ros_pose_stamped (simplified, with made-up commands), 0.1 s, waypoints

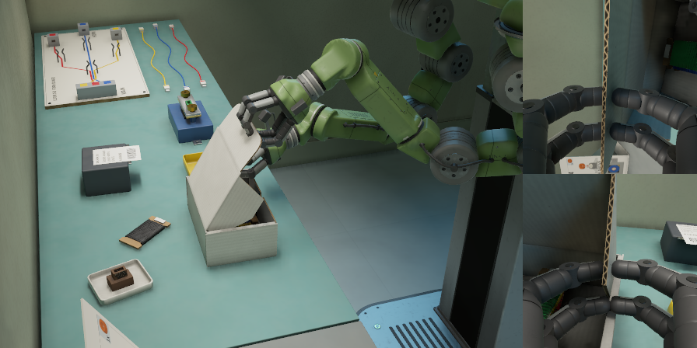R 602 -101 112, 96 12 -23, 14 -99 6, 3, tips 18 -10 132, 18 9 132, -18 7 130, -18 -7 130. L 585 30 253, 84 -1 -55, -55 0 -84, 0, tips 18 8 130, 18 -7 131, -18 -9 130, -18 8 130. Base. Camera 901 1200 891, -24 -82 -52, -96 29 0
right_pose: {position: {x: 0.6019, y: -0.1007, z: 0.1120}, orientation: {x: -0.782, y: -0.073, z: -0.618, w: 0.019}}
right_gripper: {position: 0.0026}
right_thumb: {thumb_x: 0.0181, thumb_y: -0.0099, thumb_z: 0.1316}
right_index: {index_x: 0.0184, index_y: 0.0088, index_z: 0.1321}
right_middle: {middle_x: -0.0184, middle_y: 0.0069, middle_z: 0.1299}
right_ring: {ring_x: -0.0184, ring_y: -0.0075, ring_z: 0.1303}
left_pose: {position: {x: 0.5854, y: 0.0296, z: 0.2531}, orientation: {x: -0.622, y: 0.623, z: -0.338, w: 0.333}}
left_gripper: {position: 0.0000}
left_thumb: {thumb_x: 0.0178, thumb_y: 0.0084, thumb_z: 0.1302}
left_index: {index_x: 0.0184, index_y: -0.0074, index_z: 0.1307}
left_middle: {middle_x: -0.0184, middle_y: -0.0086, middle_z: 0.1301}
left_ring: {ring_x: -0.0184, ring_y: 0.0078, ring_z: 0.1296}
base: {forward: 0.0000, left: 0.0000, turn_left: 0.000}

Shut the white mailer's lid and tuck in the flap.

right_pose: {position: {x: 0.6019, y: -0.0999, z: 0.1117}, orientation: {x: -0.780, y: -0.073, z: -0.621, w: 0.017}}
right_gripper: {position: 0.0165}
right_thumb: {thumb_x: 0.0181, thumb_y: -0.0159, thumb_z: 0.1306}
right_index: {index_x: 0.0184, index_y: 0.0174, index_z: 0.1308}
right_middle: {middle_x: -0.0184, middle_y: 0.0141, middle_z: 0.1297}
right_ring: {ring_x: -0.0184, ring_y: -0.0141, ring_z: 0.1301}
left_pose: {position: {x: 0.5854, y: 0.0299, z: 0.2527}, orientation: {x: -0.623, y: 0.619, z: -0.337, w: 0.339}}
left_thumb: {thumb_x: 0.0180, thumb_y: -0.0005, thumb_z: 0.1243}
left_index: {index_x: 0.0184, index_y: 0.0072, index_z: 0.1210}
left_middle: {middle_x: -0.0184, middle_y: 0.0053, middle_z: 0.1214}
left_ring: {ring_x: -0.0184, ring_y: -0.0070, ring_z: 0.1199}
base: {forward: 0.0006, left: -0.0002, turn_left: 0.000}
